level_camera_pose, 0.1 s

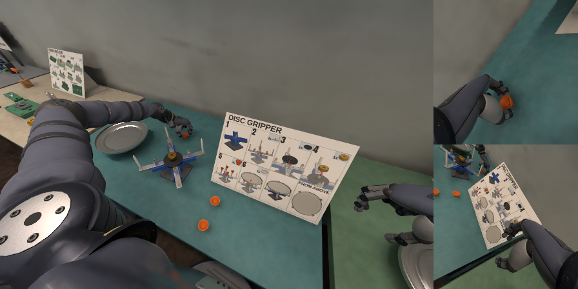R 337 339 106, 0 100 0, -26 0 96, 46, tips 15 16 124, 24 77 126, 6 77 125, -10 40 66, -22 39 59. L -173 562 614, 0 100 0, -77 0 -64, 22, tips 16 -27 124, 23 -64 125, 6 -65 126, -10 -40 64, -21 -39 58. Base. Head 30 46. Camera 585, 0 72 69, 100 0 0
R584585276500600500474500596046t500500500i500500500m500500500r500500500l500500500 L457640404500600500423500436022t500500500i500500500m500500500r500500500l500500500 B500500500 E500500

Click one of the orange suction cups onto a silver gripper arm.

L457640404500600500423500436008t500494499i499504499m500505498r500500497l501499497 E499500
